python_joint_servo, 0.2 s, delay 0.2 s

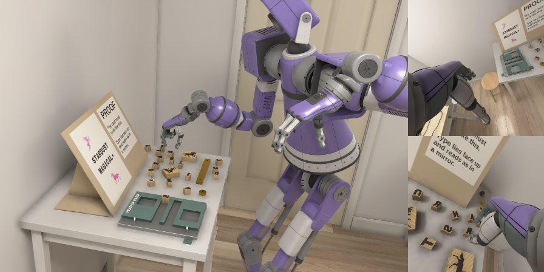R joints 6 13 11 130 -4 -86 31, 365 -322 54, 0 0 -100, 81 -58 0, 20, tips 15 23 124, 15 71 125, 7 43 74, -10 40 66. L joints 109 122 -60 141 105 -71 13, 269 359 363, 0 0 -100, -98 17 0, 96, tips 15 12 123, 21 -106 124, 4 -106 125, -13 -107 122. Torso joints 476. Base. Camera 824 1068 747, -36 -84 -40, -93 36 8
right.servo_j([0.103, 0.222, 0.187, 2.269, -0.065, -1.495, 0.549])
right.gripper.move(0.020)
right.move_thumb(0.015, 0.023, 0.124)
right.move_index(0.015, 0.071, 0.125)
right.move_middle(0.007, 0.043, 0.074)
right.move_ring(-0.010, 0.040, 0.066)
left.servo_j([1.899, 2.124, -1.055, 2.454, 1.831, -1.233, 0.222])
left.gripper.move(0.096)
left.move_thumb(0.015, 0.012, 0.123)
left.move_index(0.021, -0.106, 0.124)
left.move_middle(0.004, -0.106, 0.125)
left.move_ring(-0.013, -0.107, 0.122)
torso.move(0.476)
base.move(0.000, 0.000, 0.000)

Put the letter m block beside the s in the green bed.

right.servo_j([0.100, 0.221, 0.183, 2.259, -0.066, -1.482, 0.547])
right.gripper.move(0.019)
right.move_ring(-0.010, 0.040, 0.065)
